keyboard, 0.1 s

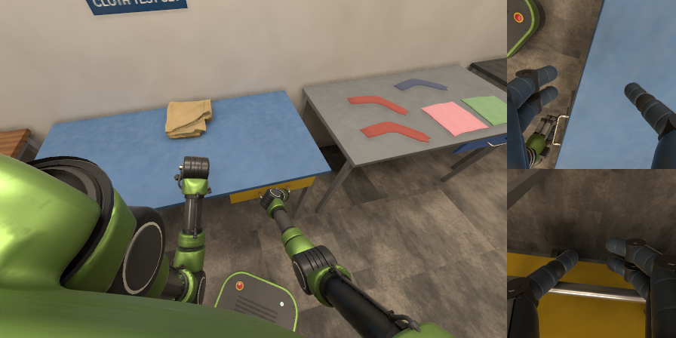R 122 953 462, -7 95 31, -89 8 -44, 28, tips 0 -22 145, 12 23 147, -12 23 147. L -214 701 418, -3 100 6, -43 -7 90, 69, tips 0 44 146, 12 -42 147, -12 -43 147. Base. Head 20 55. Camera 1633, 0 82 57, 100 0 0

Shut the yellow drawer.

R> z2
